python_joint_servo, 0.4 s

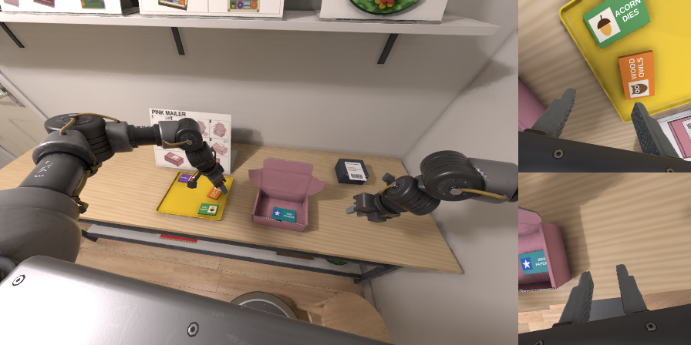R joints 92 49 -107 124 -60 -19 -20, 476 -252 162, 26 20 -95, 4 -98 -20, 29. L joints 82 41 -100 100 -67 -12 110, 532 268 104, 13 -11 -99, 61 80 -1, 69. Torso joints 807. Base. Head 11 49. Camera 127 15 700, 65 13 -75, 19 -98 0
right.servo_j([1.607, 0.857, -1.876, 2.167, -1.045, -0.326, -0.357])
right.gripper.move(0.029)
left.servo_j([1.432, 0.723, -1.742, 1.753, -1.165, -0.205, 1.912])
left.gripper.move(0.069)
torso.move(0.807)
base.move(0.000, 0.000, 0.000)
head.move(0.196, 0.850)

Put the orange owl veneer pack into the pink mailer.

right.servo_j([1.607, 0.858, -1.876, 2.167, -1.044, -0.326, -0.359])
left.servo_j([1.395, 0.738, -1.707, 1.635, -1.187, -0.249, 2.189])
